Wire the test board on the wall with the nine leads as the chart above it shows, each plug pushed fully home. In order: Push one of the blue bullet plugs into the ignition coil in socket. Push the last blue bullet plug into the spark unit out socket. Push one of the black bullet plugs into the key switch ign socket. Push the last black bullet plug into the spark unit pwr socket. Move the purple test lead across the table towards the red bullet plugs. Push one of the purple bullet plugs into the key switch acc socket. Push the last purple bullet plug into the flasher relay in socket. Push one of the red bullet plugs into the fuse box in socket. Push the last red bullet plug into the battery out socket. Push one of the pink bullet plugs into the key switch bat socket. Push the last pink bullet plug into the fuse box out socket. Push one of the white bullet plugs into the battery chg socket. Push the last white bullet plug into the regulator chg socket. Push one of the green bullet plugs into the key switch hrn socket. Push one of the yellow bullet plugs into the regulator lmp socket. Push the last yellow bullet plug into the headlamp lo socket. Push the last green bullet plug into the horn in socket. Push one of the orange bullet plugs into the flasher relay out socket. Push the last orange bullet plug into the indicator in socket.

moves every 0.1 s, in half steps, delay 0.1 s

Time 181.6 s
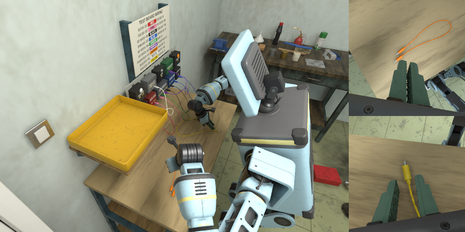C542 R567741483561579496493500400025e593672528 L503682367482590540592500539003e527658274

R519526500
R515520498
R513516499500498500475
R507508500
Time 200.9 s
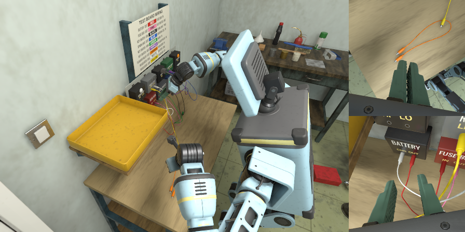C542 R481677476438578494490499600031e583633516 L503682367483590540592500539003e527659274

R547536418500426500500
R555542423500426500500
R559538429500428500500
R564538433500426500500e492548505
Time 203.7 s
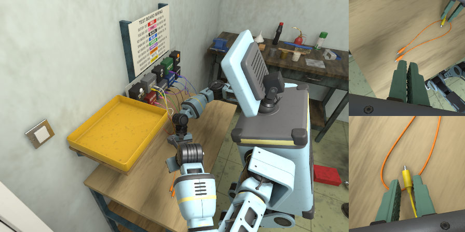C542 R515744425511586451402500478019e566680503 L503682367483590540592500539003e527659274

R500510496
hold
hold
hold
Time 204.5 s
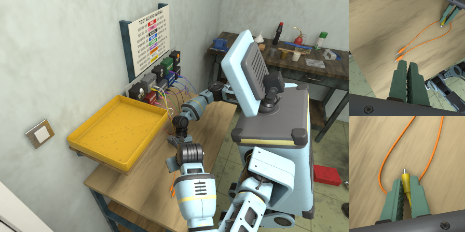C542 R515746424511587451402500478011e565680502 L503682367482590540592500539003e527659274

R500486500
R500460500e499474506
R504428502500502500500e502456515
R511402507499504498500e510442527
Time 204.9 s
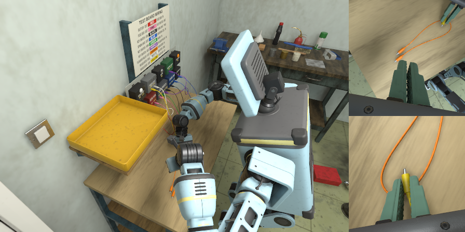C542 R515740424510587451402500478011e565675504 L503682367482590540592500539003e527658274

R516390521497516499500e524438542
R517390539497532499500e544436558
R504400552497548499500e552440559
R483418556494560499500e551450551
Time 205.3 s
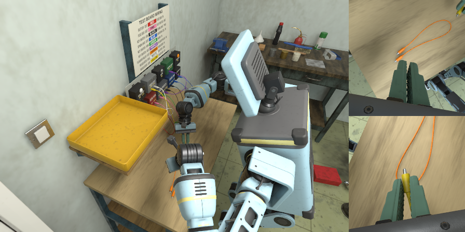C542 R518717431502586449400500496011e574662515 L503682367483590541592500539003e527659274

R459428555493566500500e541452535
R441434549494570502500
R437440547496570500500
R440442547497572502500
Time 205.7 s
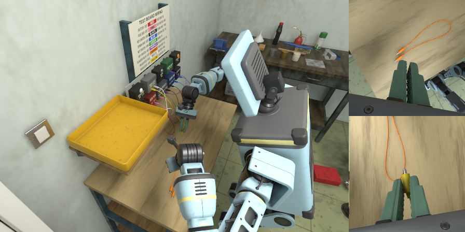C542 R511704441480584450407500538011e580654520 L503682367483590540592500539003e527659274

R444446550497572502500
R448450552496572505500e511444495
R449452554498572504500e507444489
R452454552498572504500e500446481
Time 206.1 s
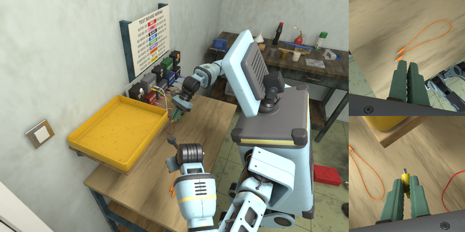C542 R497691453452582469445500583011e583641519 L503682367482590540592500539003e527659274

R457456551498574504500e492448472
R460458549498574504500
R461460546498574504500
R458460543500574504500
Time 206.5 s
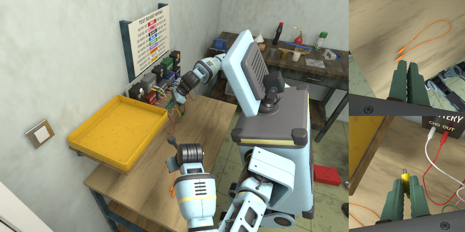C542 R488682463441580497495500600011e580631512 L503682367483590540592500539003e527659274

R447468536500568504500e458468437
R431478529500556504500e445486428
R428492524501538502500e447504434
R440510524e459518457
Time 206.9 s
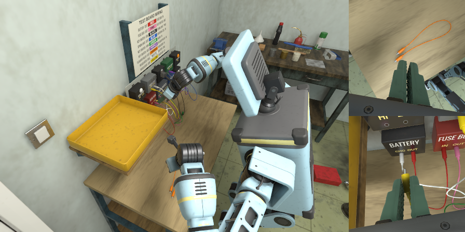C542 R477676470443579522537500593011e573627502 L503681367482590540592500539003e527658274

R460512518501504502500
R483508511
hold
hold
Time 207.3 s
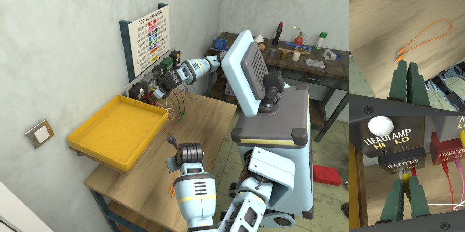C542 R468677474444578528544500590011e567630496 L503682367482590540592500539003e527659274

hold
hold
R500500500
R494498506
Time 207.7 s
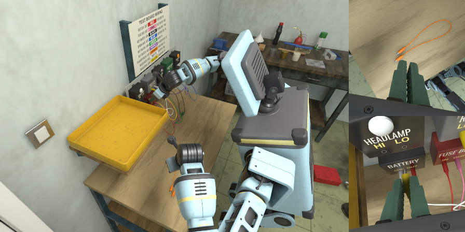C542 R468677474444578527544500590011e567630496 L503682367483590540592500539003e527659274

R482498516
R473500522
R474502519
R478500514
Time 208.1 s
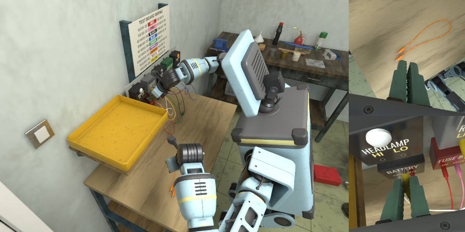C542 R464677477444579527544500590011e565633495 L503682367482590540592500539003e527659274

R485498510
R485498507
R484500508
R482500509501500502500
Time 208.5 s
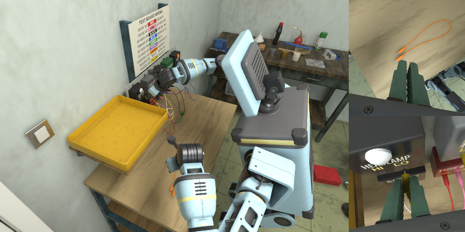C542 R461677479444578527544500590011e564634494 L503682367482590540592500539003e527659274

R480500510503498505500
R477500512
R471500514503500508500
R475500513
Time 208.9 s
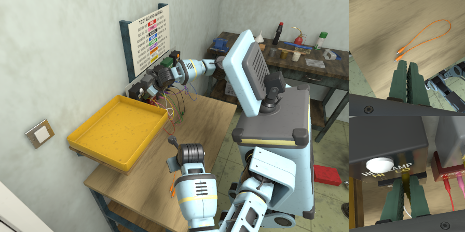C542 R459677480444578527543500590011e562635492 L503682367482590540592500539003e527659274

hold
R480498510
R490498506499500503500
R495500503
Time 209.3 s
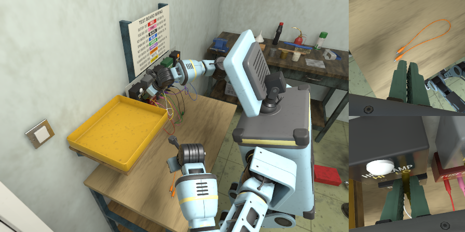C542 R459677480444578527544500590011e562636492 L503681367482590541592500539003e527659274

R498500501500500500500
hold
hold
hold
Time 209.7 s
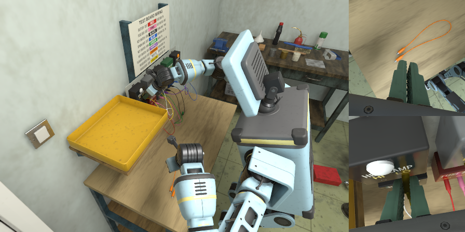C542 R459677480444579527544500590011e562636492 L503682367482590540592500539003e527659274

R498500501501500502511
hold
hold
hold
R510492496e507486503
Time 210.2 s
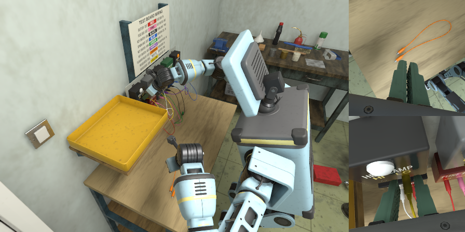C542 R459677480444578527544500590022e562635492 L503682367483590540592500539003e527659274

R529478486e519470512
R558472480499508498500
R591484480499526498500
R613496488497544499505e540452522
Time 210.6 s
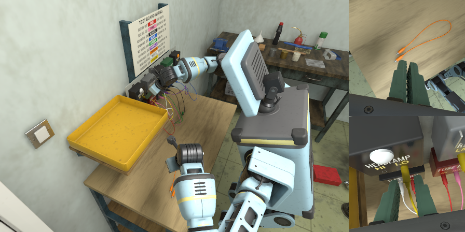C542 R467673477445578530548500588022e568628496 L503682367483590540592500539003e527659274

R619522498499558498500e531462511
R619538505499568498500e517474501
R614550508499572498500e507486496
R609560507499570498500e498500497
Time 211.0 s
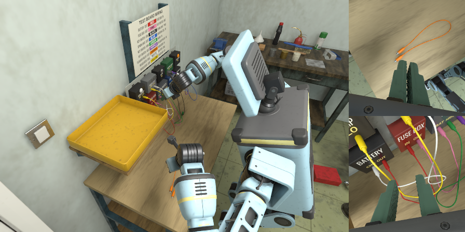C542 R492678477462578549580501560027e573622498 L503682367483590541592500539003e527659274

R605578505498564497500e490514499
R587596506499554498500e483530503
R560614509499540498500e474548504
R532624510499524498500e470562505
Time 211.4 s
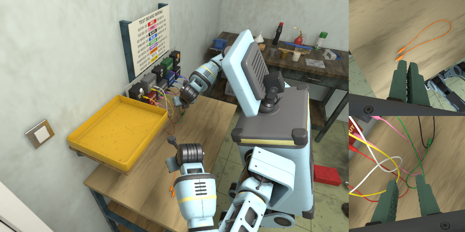C542 R512695479486579560598501521027e570628498 L503682367482590540592500539003e527659274

R509620514e471564502
R495606515e474560500
R491580513500500500500
R495554508
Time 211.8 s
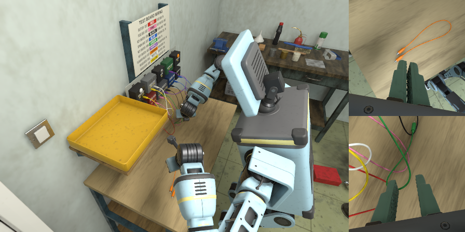C542 R514717481491579561599500514027e565637499 L503681367482590541592500539003e527658274

R497524502500500500500
hold
hold
hold
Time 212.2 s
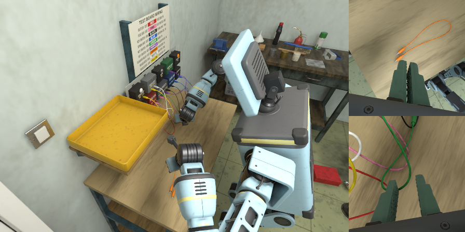C542 R513724482491579561599500514027e564642498 L503682367482590540592500539003e527658274

hold
hold
R499498503
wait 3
R519494512
